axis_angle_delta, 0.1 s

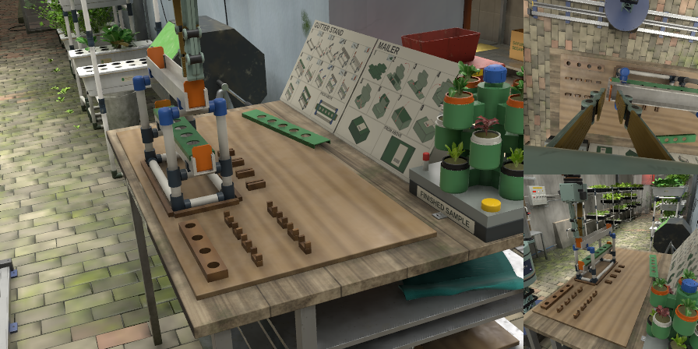R 755 -72 346, 0 0 -100, 0 100 0, 28. Base. Camera 476 -1287 628, 29 87 -39, 93 -35 -7

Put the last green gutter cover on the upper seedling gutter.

position: 2.0 1.3 1.6; rotation: 0.00 0.00 -1.00 2.5
